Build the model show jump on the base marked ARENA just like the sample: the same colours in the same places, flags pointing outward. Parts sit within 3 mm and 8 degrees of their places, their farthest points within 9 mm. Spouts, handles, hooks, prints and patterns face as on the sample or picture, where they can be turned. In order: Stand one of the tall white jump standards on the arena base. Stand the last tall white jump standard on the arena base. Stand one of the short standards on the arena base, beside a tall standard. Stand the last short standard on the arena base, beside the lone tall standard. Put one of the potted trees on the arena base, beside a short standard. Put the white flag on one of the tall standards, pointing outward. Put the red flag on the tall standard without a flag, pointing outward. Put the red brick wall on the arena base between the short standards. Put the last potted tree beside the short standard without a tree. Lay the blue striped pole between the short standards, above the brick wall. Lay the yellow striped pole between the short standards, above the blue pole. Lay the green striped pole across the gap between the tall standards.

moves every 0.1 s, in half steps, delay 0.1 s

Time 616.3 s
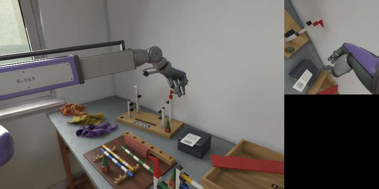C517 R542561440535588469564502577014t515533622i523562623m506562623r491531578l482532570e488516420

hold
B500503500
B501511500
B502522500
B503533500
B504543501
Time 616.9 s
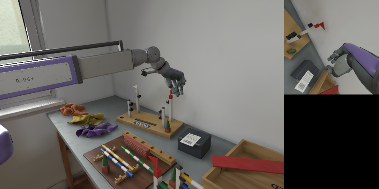C517 R539561443535588469564502577014t515533622i523562623m506562623r491531578l482532570e484516423

B505552501
B505558500
B506562500
B506565501
B506565501
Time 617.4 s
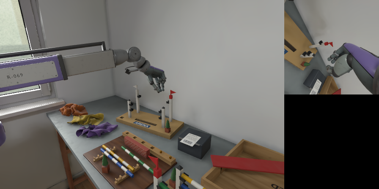C517 R517561462535588469563502577014t515533622i523562623m506562623r491531578l482532570e462516442

B506562500
B505557500
B504551501
B504542501
R502500496 B503533500
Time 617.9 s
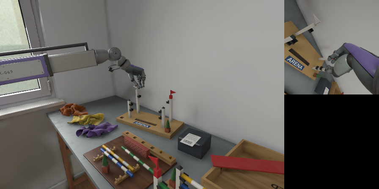C517 R491561484535588469563502577014t515533622i523562623m506562623r491531578l482532570e437516463

B502522500
B501510500
hold
hold
hold
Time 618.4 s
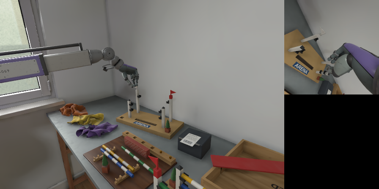C517 R484561491535588469563502577014t515533622i523562623m506562623r491531578l482532570e430516470

hold
R498500498
R500510498e500512500
R500526498e500528500
R500542500e500542500
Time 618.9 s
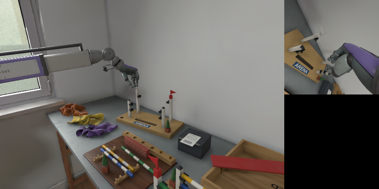C517 R484562490535588469563502577014t515533622i523562623m506562623r491531578l482532570e430517470

R498548498e500548500
R498542498e498542498
R498536498e500538500
R500532500e500534500
R500538500e500540500
